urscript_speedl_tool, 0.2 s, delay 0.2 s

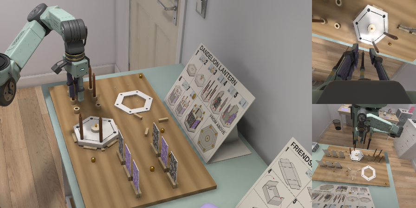R -235 850 1234, 0 100 -1, 62 -1 -78, 30. Base. Camera 1054, 3 58 81, 100 -5 0

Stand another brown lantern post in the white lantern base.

speedl(in_tool([0.086, -0.207, 0.000, 0.00, 0.00, 0.00]), a=5)
rq_move(191)
set_base([0.000, 0.000, 0.00])
